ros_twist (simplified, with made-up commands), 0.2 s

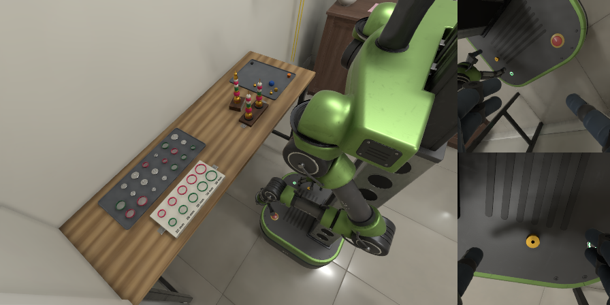R 56 -136 312, 1 0 -100, 96 28 1, 114, tips 0 -66 146, 12 64 147, -12 65 147. L 176 172 567, -11 -42 -90, 66 65 -38, 71, tips 0 45 145, 12 -43 146, -12 -43 147. Base. Camera 29 603 1629, 38 -42 -82, -82 -57 -8

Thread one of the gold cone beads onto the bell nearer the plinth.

right_twist: {linear: {x: 0.001, y: -0.006, z: -0.006}, angular: {x: 0.00, y: 0.00, z: 0.00}}
right_gripper: {position: 0.097}
right_thumb: {thumb_x: 0.000, thumb_y: 0.033, thumb_z: -0.001}
right_index: {index_x: 0.000, index_y: -0.032, index_z: 0.000}
right_middle: {middle_x: 0.000, middle_y: -0.032, middle_z: 0.000}
left_twist: {linear: {x: 0.000, y: 0.000, z: 0.000}, angular: {x: 0.00, y: 0.00, z: 0.00}}
left_gripper: {position: 0.072}
left_thumb: {thumb_x: 0.000, thumb_y: 0.000, thumb_z: 0.000}
left_index: {index_x: 0.000, index_y: 0.000, index_z: 0.000}
left_middle: {middle_x: 0.000, middle_y: 0.000, middle_z: 0.000}
cmd_vel: {linear: {x: 0.000, y: 0.000}, angular: {z: 0.00}}
